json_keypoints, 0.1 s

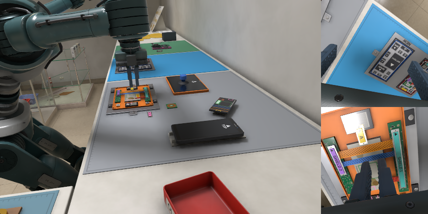R 374 -158 904, 0 0 -100, 94 -35 0, 12. L 402 111 1078, 0 0 -100, 0 100 0, 110. Base. Camera 98 -934 1179, 40 82 -42, 89 -46 -6
{"right": {"points": [374.5, -157.9, 1023.6, 359.1, -152.3, 903.7, 388.9, -163.4, 903.6]}, "left": {"points": [401.6, 111.0, 1197.8, 401.5, 176.0, 1077.8, 401.7, 46.0, 1077.8]}, "base": [0.0, 0.0, 0.000]}

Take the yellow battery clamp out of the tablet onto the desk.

{"right": {"points": [378.5, -123.7, 1016.6, 363.3, -117.6, 896.7, 393.1, -128.7, 896.6]}, "left": {"points": [401.7, 111.1, 1197.7, 401.6, 176.1, 1077.7, 401.8, 46.1, 1077.7]}, "base": [-0.2, 0.0, 0.000]}
